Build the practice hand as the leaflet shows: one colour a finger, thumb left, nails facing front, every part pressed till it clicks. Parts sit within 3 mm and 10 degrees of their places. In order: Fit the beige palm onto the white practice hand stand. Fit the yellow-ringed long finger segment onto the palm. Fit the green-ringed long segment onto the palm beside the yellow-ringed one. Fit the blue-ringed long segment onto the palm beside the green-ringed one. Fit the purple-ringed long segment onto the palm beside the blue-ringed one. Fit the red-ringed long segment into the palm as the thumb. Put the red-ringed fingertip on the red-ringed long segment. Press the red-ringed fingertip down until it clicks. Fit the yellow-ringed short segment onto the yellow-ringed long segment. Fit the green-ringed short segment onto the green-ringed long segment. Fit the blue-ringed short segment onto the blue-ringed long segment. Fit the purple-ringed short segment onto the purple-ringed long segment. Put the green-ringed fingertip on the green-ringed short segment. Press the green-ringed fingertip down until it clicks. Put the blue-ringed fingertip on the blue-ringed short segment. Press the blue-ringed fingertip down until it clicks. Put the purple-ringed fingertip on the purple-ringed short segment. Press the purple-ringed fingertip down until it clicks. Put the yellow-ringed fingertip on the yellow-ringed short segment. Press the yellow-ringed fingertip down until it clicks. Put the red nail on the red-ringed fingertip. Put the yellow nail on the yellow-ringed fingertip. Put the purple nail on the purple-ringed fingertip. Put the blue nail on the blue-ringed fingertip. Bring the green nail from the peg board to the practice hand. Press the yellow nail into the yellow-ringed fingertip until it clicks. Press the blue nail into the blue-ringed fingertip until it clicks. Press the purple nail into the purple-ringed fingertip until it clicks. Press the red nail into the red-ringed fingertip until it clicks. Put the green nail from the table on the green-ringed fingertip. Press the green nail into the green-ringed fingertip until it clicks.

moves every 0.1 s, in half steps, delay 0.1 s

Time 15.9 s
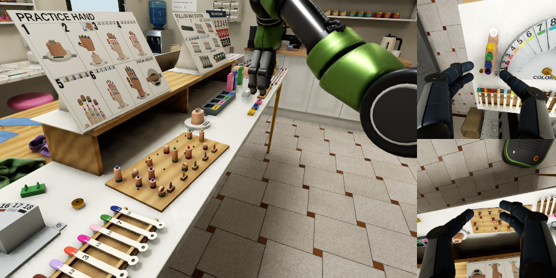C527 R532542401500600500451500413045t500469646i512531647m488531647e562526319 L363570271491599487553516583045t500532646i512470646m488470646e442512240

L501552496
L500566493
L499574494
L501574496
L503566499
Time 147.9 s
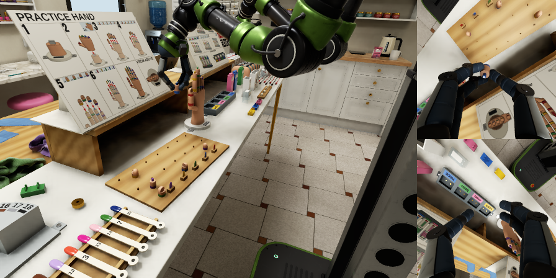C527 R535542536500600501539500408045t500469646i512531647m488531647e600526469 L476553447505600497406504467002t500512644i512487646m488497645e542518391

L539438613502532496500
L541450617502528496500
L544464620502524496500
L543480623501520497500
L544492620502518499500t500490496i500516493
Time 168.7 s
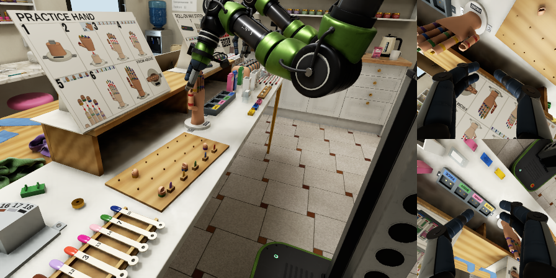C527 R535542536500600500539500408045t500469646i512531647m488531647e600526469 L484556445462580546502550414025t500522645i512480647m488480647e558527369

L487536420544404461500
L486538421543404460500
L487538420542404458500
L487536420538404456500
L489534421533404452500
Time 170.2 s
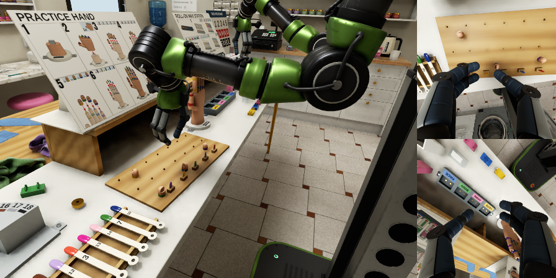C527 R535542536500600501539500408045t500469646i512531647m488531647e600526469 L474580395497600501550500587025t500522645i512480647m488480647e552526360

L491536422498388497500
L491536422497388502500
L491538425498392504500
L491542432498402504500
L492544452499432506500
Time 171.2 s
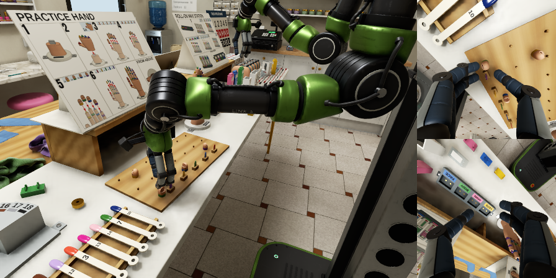C527 R535542536500600501539500408045t500469646i512531647m488531647e600526469 L471595374500600499448501585025t500522645i512480647m488480647e566528357

hold
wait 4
L501500502
hold
hold
hold
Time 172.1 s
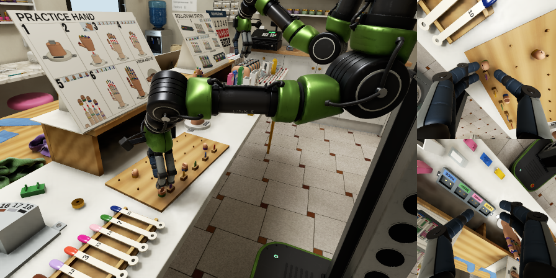C527 R535542536500600501539500408045t500469646i512531647m488531647e600526469 L471595374500600499448501586025t500522645i512480647m488480647e566528357

L503512501503498501500
L504524499
L504536499
L504540499
L503538501
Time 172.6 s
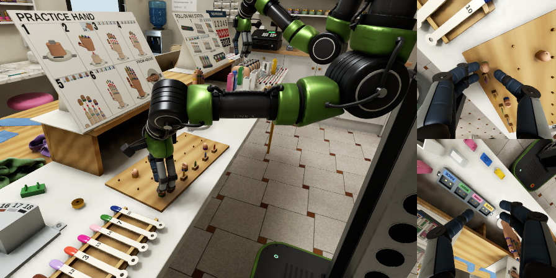C527 R535542536500600501539500408045t500469646i512531647m488531647e600526469 L471600375500600500447500585025t500522645i512480647m488480647e566528357

L503530501
L502518499
hold
hold
Lt500496500i500504500m500504500
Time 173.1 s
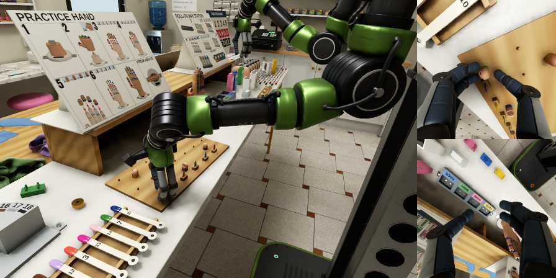C527 R535542536500600501539500408045t500469646i512531647m488531647e600526469 L471604375500600500448500585025t500522645i512480647m488480647e565528357

Li500505500m500505500
Lt500496500i500505500m500505500
Lt500496500i500505500m500505500
Lt500496500i500505500m500505500
Lt500496500i500505500m500505500
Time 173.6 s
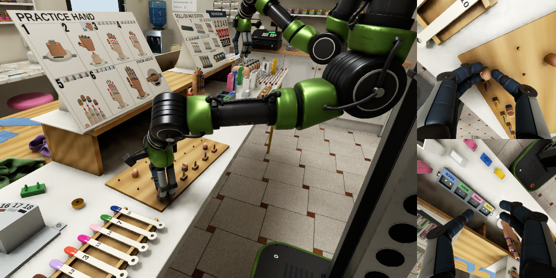C527 R535542536500600501539500408045t500469646i512531647m488531647e600526469 L471604375500600500448500585014t500516645i512486647m488485647e565528357

Lt500501500i500505500m500502500
Lt500497499i500502499m500503499
Lt500490496i500506497m500508497
Lt500483493i500510495m500512495
Lt500482492i500512495m500514494
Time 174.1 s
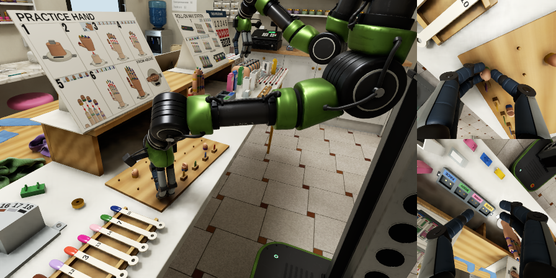C527 R535542536500600501539500408045t500469646i512531647m488531647e600526469 L471604375500600500448500585009t500514645i512489646m488488647e565528357

Lm500515494
Lt500485493
Lm500515493
hold
hold
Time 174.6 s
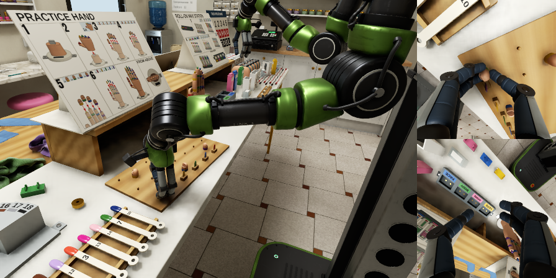C527 R535542536500600501539500408045t500469646i512531647m488531647e600526469 L471604375500600500448500585006t500512644i512490646m488488646e565528357

L502498499500512500500
L503496501500528500500
L503496501500550500500
L501496502502568499500
L500496500502576499500
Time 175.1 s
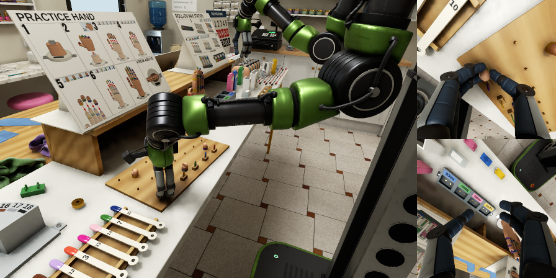C527 R535542536500600501539500408045t500469646i512531647m488531647e600526469 L472604375500600500471500596006t500512644i512490646m488488646e561528357

L503498501502576499500
L503500501500562500500
L503502501500544500500t500489495i500508497m500512495
L503502501500524500500t500496499i500503499m500504499
Lt500501500i500499500m500499500
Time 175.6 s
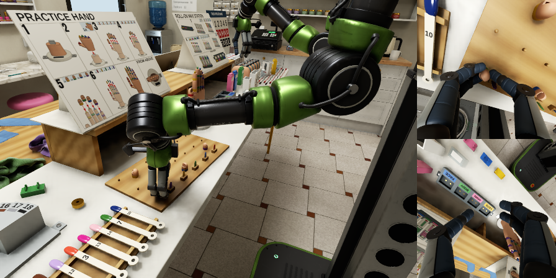C527 R535542536500600501539500408045t500469646i512531647m488531647e600526469 L472604375500600500512500599007t500513644i512490646m488488646e554527357

Lt500502500i500498500m500498500
Lt500502500i500497500m500497500
Lt500503500i500496500m500496500
Lt500507500i500491500m500493500
Lm500492500
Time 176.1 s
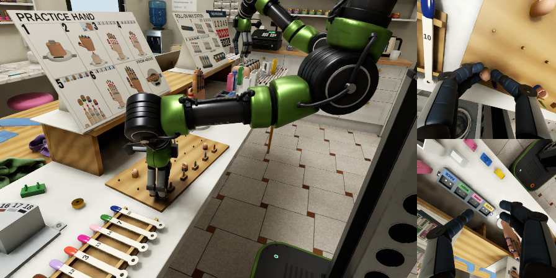C527 R535542536500600501539500408045t500469646i512531647m488531647e600526469 L472604375500600500514500599017t500518645i512484646m488483646e553527357

Lt500503500m500493500
Lt500501501i500498501m500495501
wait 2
Lt500497499i500502499m500502499
Lt500493498i500505499m500506499
hold
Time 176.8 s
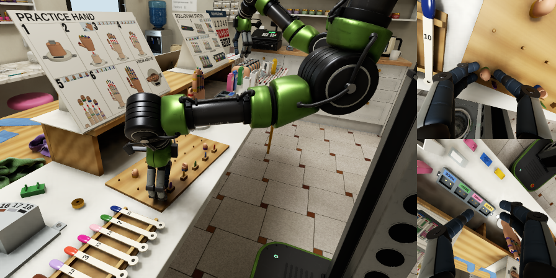C527 R535542536500600501539500408045t500469646i512531647m488531647e600526469 L472604375500600500514500599024t500520645i512480646m488478646e553527357

Lt500503501i500498501m500500501
L502496499i500496501m500498501
L502484499
L502470499500496500500
L502460499500478500500
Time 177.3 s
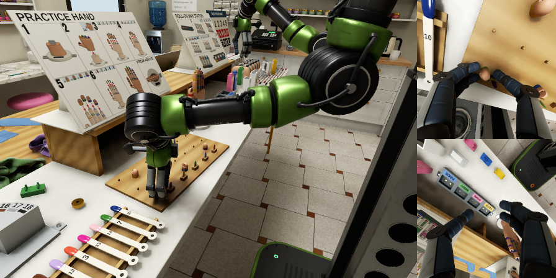C527 R535542536500600501539500408045t500469646i512531647m488531647e600526469 L472604375500600500514500599024t500521645i512480647m488480647e553527357

L503460498500456500500
L502468496500438500500
L503478498500432500500
L503484498500442500500
L502490499500458500500
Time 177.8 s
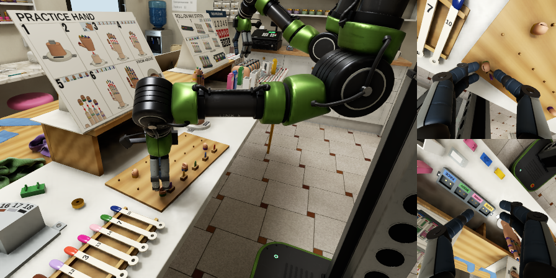C527 R535542536500600501539500408045t500469646i512531647m488531647e600526469 L472596375500600500477500597025t500521646i512479647m488480647e562528357

L502494499500478500500
hold
hold
hold
hold
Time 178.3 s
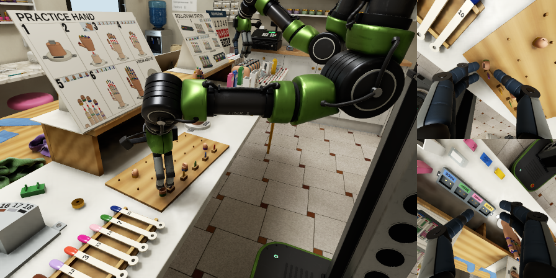C527 R535542536500600501539500408045t500469646i512531647m488531647e600526469 L472595375500600500464500593025t500521646i512479647m488480647e564528357

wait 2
L502512499
L503524501501502502500
L503534501
L500536500
L500534500500502500500
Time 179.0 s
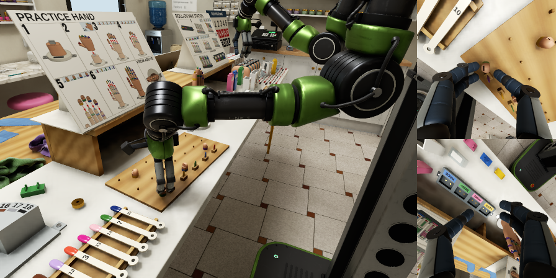C527 R535542536500600501539500408045t500469646i512531647m488531647e600526469 L472600375500600501465499594025t500521646i512479647m488480647e563528357

L502530499
L502518499
hold
hold
Lt500496500i500504500m500504500
Lt500495500i500505500m500505500
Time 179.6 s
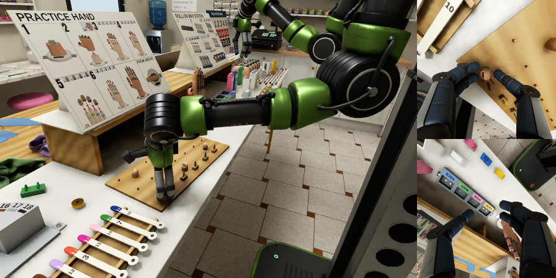C527 R535542536500600501539501408045t500469646i512531647m488531647e600526469 L472604375500600500466500594025t500521646i512479647m488480647e562528357

Lt500495500i500505500m500505500
Lt500495500i500505500m500505500
Lt500495500i500505500m500505500
Lt500495500i500505500m500505500
Lt500499499i500501499m500501499
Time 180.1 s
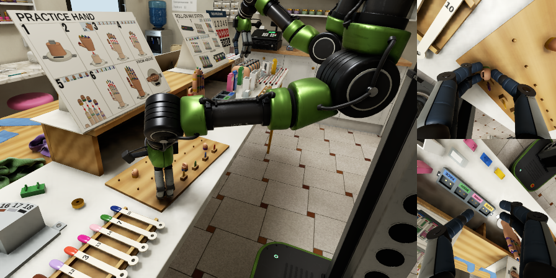C527 R535542536500600501539500408045t500469646i512531647m488531647e600526469 L472604375500600501466500594012t500515646i512486647m488486647e562528357

Lt500492496i500506497m500505497
Lt500486493i500511495m500510495
Lt500482491i500514494m500514494
Lt500483492m500513495
Lt500486494m500513495
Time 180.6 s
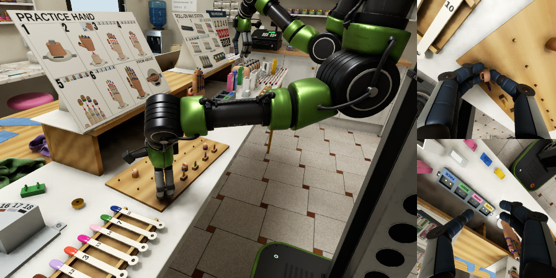C527 R535542536500600501539500408045t500469646i512531647m488531647e600526469 L472604375500600500466500594006t500511643i512488646m488488646e562528357

Li500513495
hold
hold
L502484499
L503468501500502500500
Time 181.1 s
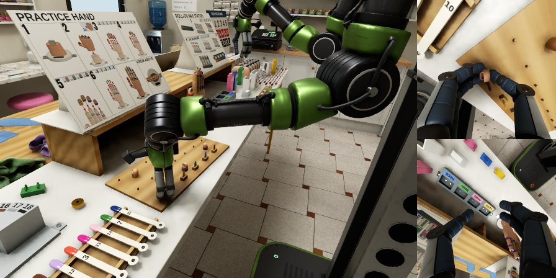C527 R535542536500600501539500408045t500469646i512531647m488531647e600526469 L472604375500600500466500594006t500511644i512488646m488488646e562528357

L502444506500510500500
L503428515500526500500
L505428533499556503500
L510438551501584502500
L510452563501604502500
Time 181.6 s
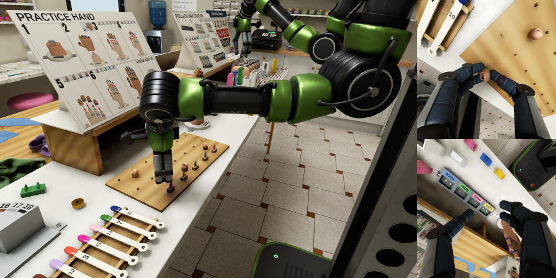C527 R535542536500600501539501408045t500469646i512531647m488531647e600526469 L473592379499600500486500599006t500511644i512488646m488488646e561528357

L511458567501610502500
L513462566501610512500
L513464563504606524500
L515466559506600542500
L518466556508594552500
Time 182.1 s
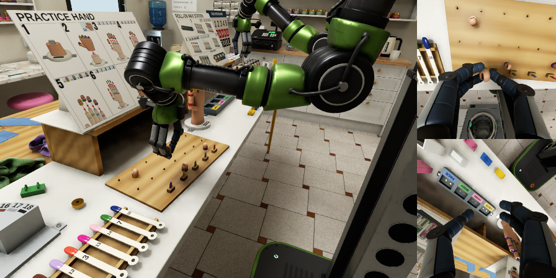C527 R534542536500600501539500408045t500469646i512531647m488531647e600526469 L474583393490599504563503578006t500511644i512488646m488488646e555527360

L518466556504594557500
L515466555497594557500
L514466558490596554500
L512466562485596553500
L513466563475596550500
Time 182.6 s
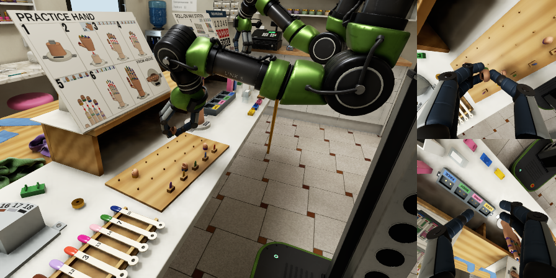C527 R535542536500600501539501408045t500469646i512531647m488531647e600526469 L477575406459588523591538518006t500511644i512488646m488488646e564528359

L513464566470596549500
L514462565465594545500
L513460566461594543500
L513460566457594540500
L511460567452594537500
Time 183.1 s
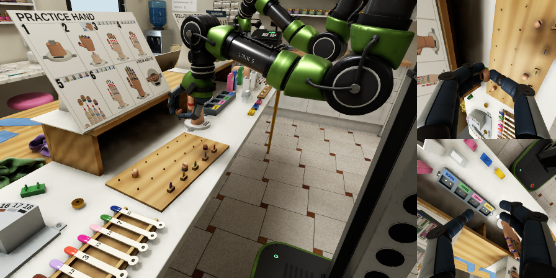C527 R535542536500600501539500408045t500469646i512531647m488531647e600526469 L479568419451580535564561453006t500511644i512488646m488488646e565528359

L509460568449594532500
L509460568444594525500
L509460568443594516500
L510460565442592510500
L509460564440592499500t500487495m500513495
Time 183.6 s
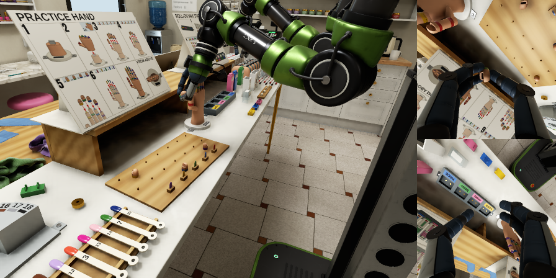C527 R535542536500600501539500408045t500469646i512531647m488531647e600526469 L481559436462585536491535407006t500511644i512488646m488488646e557526371

L507462560438592490500
L505464559439590480500
L507466558443590475500
L508464559455596482500
L510462563470604491500
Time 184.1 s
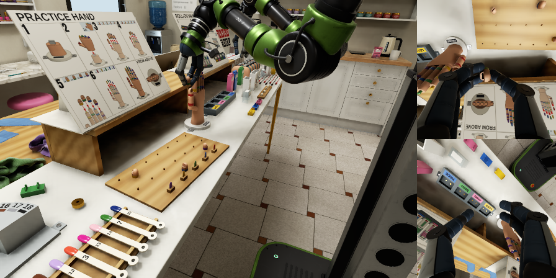C527 R535542536500600501539500408045t500469646i512531647m488531647e600526469 L483552449487598514436502423006t500512644i512488646m488489646e549521386

L513462566484608501500
L513464570492610506500
L515470581496612508500
L516476593497610507500
L518486606497600507500
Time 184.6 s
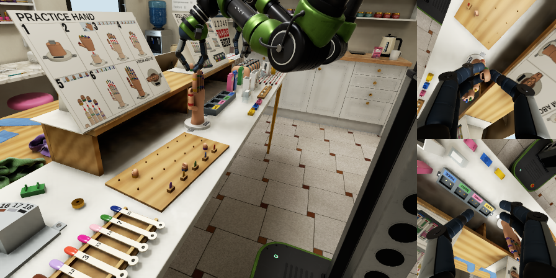C527 R535542536500600501539500408045t500469646i512531647m488531647e600526469 L486544466494600503400494502006t500512644i512488646m488489646e547518394

L517494609499588506500
L514502589499566506500
L512504562502544503500
L508508531501522502500
L504508509
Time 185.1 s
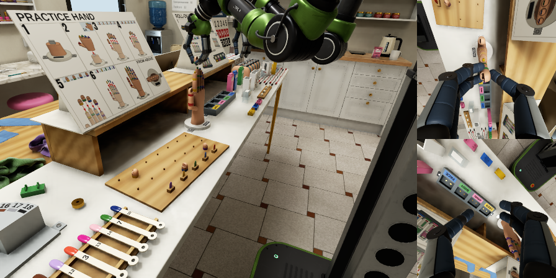C527 R535543536500600500539500408045t500469646i512531647m488531647e600526469 L488543485493600504415492552006t500512644i512488646m488489646e546514400

L502506499
L501502497
L501500497502500499500
hold
hold
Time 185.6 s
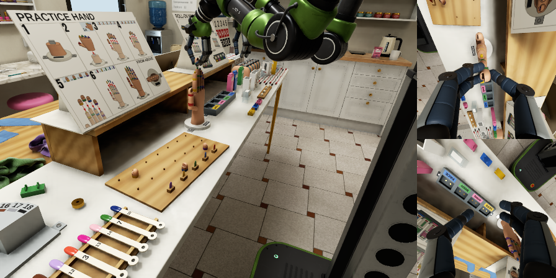C527 R535542536500600500539500408045t500469646i512531647m488531647e600526469 L488545487493600505417492556006t500512644i512488646m488489646e546514401

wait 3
L501498494
hold
L501498494
hold
hold
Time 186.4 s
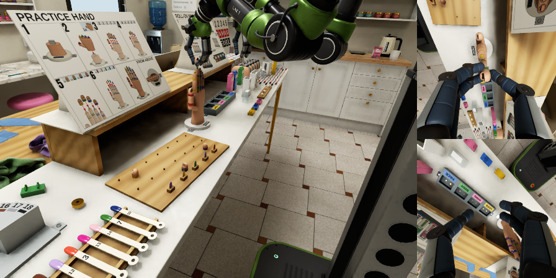C527 R535542536500600500539500408045t500469646i512531647m488531647e600526469 L488545487493600505417492556006t500512644i512488646m488489646e546514400

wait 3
L502500496501502502500
L505502497503502505500
L505504497506502506500
L505504497506500506500
L503504498505500504500t500487495i500513494m500513494
L503506498502500503500
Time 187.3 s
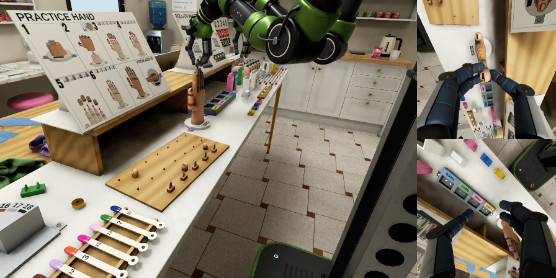C527 R535542536500600500539500408045t500469646i512531647m488531647e600526469 L489546487491599508418488556006t500512644i512488646m488489646e547516398

L502508496
L502510496
L502510496
L502512496
L502514496
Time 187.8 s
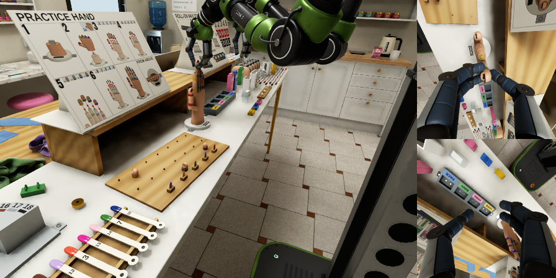C527 R535542536500600500539500408045t500469646i512531647m488531647e600526469 L489547487489599509418486556006t500512645i512489645m488490645e548516397

L502516496
L502516496t500486494i500511496m500511496
Lm500508497
hold
hold
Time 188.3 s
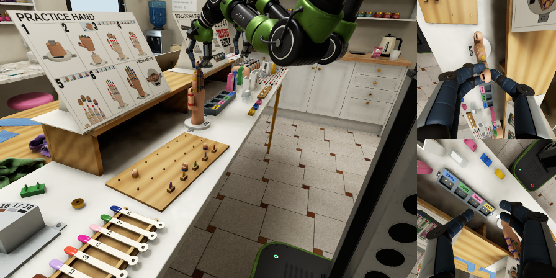C527 R535542536500600501539500408045t500469646i512531647m488531647e600526469 L489548487489599509418486556004t500512645i512490644m488493644e548516397

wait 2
L501506494t500493497i500506498m500503499
L501502494t500499500i500501500m500501500
L501500494t500501500i500499500m500499500
L501496494t500502500i500497500m500497500
Lt500503500i500496500m500496500
L501494494
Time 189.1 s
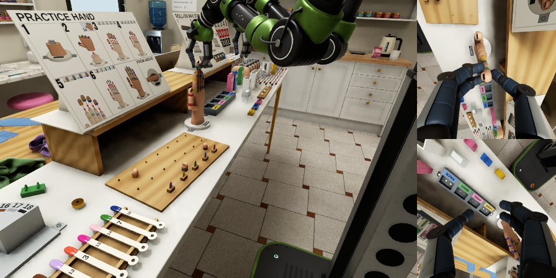C527 R535543536500600500539500408045t500469646i512531647m488531647e600526469 L489548487489599509418486556009t500515645i512487644m488490644e548517397

L502478496m500497500
L501462494i500501500
L501450483502490499500i500501500
R499500496 L500454464503474498500
R487504487500496500500 L497472430506446494500t500501500i500499501m500498501
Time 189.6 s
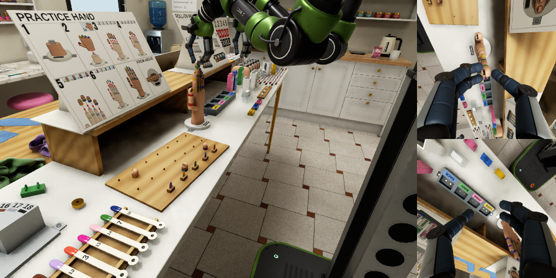C527 R535542536500600500539500408045t500469646i512531647m488531647e600526469 L489543486489599509418486555014t500517645i512486645m488487644e548516398

R468508473500490500500 L494496401506420491500t500504500i500495501m500495502
R441514455500482500500 L494516389508400490500i500495501m500494502
R419520439500474500500 L494526396509392489500i500496501
R404526427498468501500 L495532412511388491500m500497501
R396528423498466501500 L496534426512388492500i500498501
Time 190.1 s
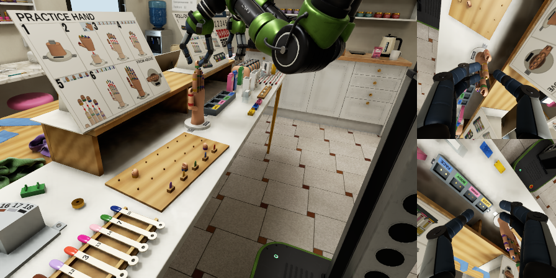C527 R526545530500600500548500412045t500469646i512531647m488531647e598526469 L488542467491599509400491500022t500521645i512481646m488482646e550519391

R395528421498466501500 L497538435518390495500
R397528417498464501500 L499538441528394498500m500499500
R408522405498462501500 L500538445542400506500
R419516393498460501500 L502534448557406513500
R436510386501460502500 L503536447564408513500
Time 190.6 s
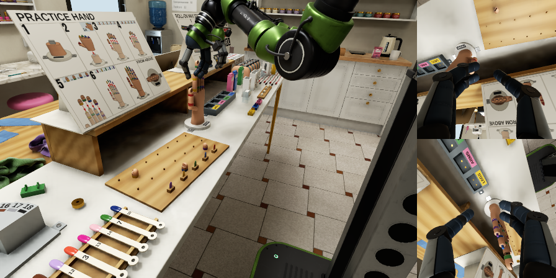C527 R501552510501600499572499430045t500469646i512531647m488531647e589524467 L487551453481596521438505422024t500521645i512480647m488480646e553523382

R449506390501460502500 L502536446567408506500
R465504411499468503500 L501536447563408494500
R475502437498478501500 L499538448561408483500
R488502467498488501500 L499540448557408474500
L499542448554408466500
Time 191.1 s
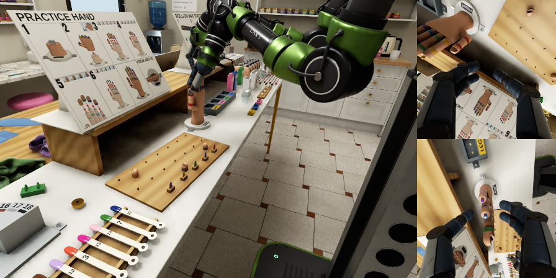C527 R492553491500600500586500449045t500469646i512531647m488531647e587524464 L487558443460582541494543410024t500521645i512480647m488480646e560527369

L499540448550408460500
R502498499 L499538448547408455500
L499538448542408451500
L499538448535408448500
L497538449527406443500
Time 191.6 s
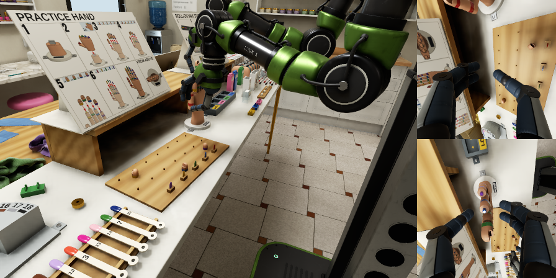C527 R491553489500600500587500451045t500469646i512531647m488531647e587524464 L486568430454580540569560459024t500521645i512480647m488480646e565528360

L497536452522406442500
L496534455513406441500
L495534456503406440500
L496532457492408438500
L494532458485408438500
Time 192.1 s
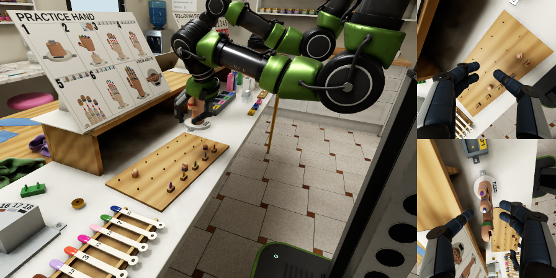C527 R491553489500600500587500451045t500469646i512531647m488531647e587524464 L485575420468592524594527521024t500521645i512480647m488480646e561528361

L494532458483404446500
L496534457486400457500
L498536453491396472500
L500538450497392485500
L503542450498394494500
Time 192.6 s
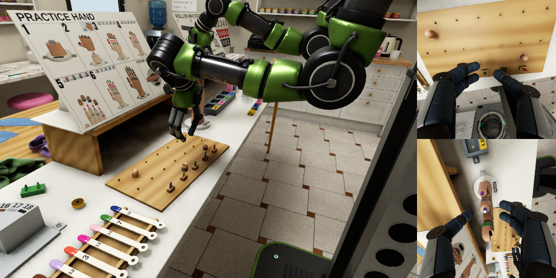C527 R491553489500600500587500451045t500469646i512531647m488531647e587524463 L484584410499600501553500585024t500521645i512480647m488480646e557527361

L502544453499402498500
L501544468498430501500
L501542483498462501500
L501530494499486503500
L501514497
